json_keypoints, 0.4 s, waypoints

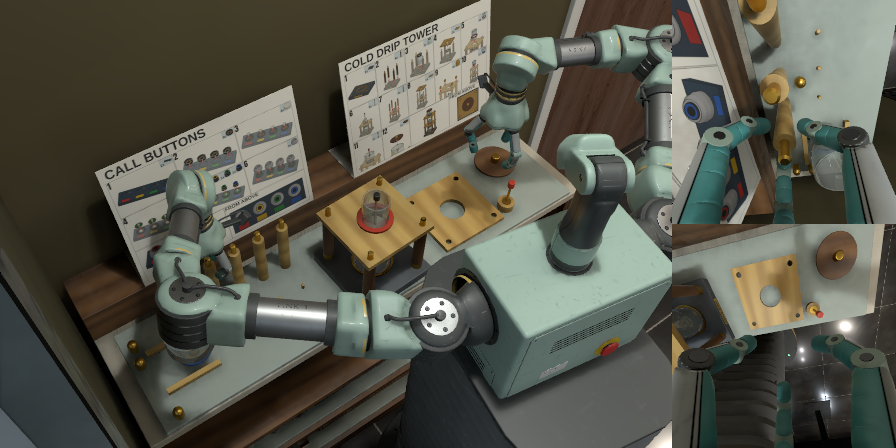R 419 -159 265, 0 0 -100, -52 -86 0, 70, tips 0 -43 147, 37 22 146, -37 21 146. L 463 474 144, 0 0 -100, -85 -52 0, 36, tips 0 26 146, 23 -13 147, -22 -13 146. Base. Camera -392 571 1345, 56 -25 -79, -41 -91 0
{"right": {"points": [418.9, -158.7, 384.5, 442.0, -120.4, 264.4, 395.4, -197.6, 264.6], "thumb": [0.0, -43.2, 146.7], "index": [37.2, 21.6, 146.1], "middle": [-37.2, 21.4, 146.2]}, "left": {"points": [462.7, 473.7, 264.1, 438.9, 459.2, 144.1, 486.7, 488.3, 144.2], "thumb": [0.0, 25.6, 146.4], "index": [22.7, -13.3, 146.6], "middle": [-22.3, -13.2, 146.4]}, "base": [0.0, 0.0, 0.000]}

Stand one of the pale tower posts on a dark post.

{"right": {"points": [418.9, -158.6, 384.5, 442.1, -120.1, 264.4, 395.2, -197.7, 264.6], "thumb": [0.0, -43.2, 146.8], "index": [37.0, 21.4, 146.1], "middle": [-37.6, 21.5, 146.2]}, "left": {"points": [462.7, 473.6, 264.3, 451.8, 467.0, 144.3, 473.8, 480.4, 144.3], "thumb": [0.0, 12.2, 143.5], "index": [7.9, -4.5, 142.9], "middle": [-8.6, -4.5, 142.7]}, "base": [-0.1, 0.0, 0.000]}
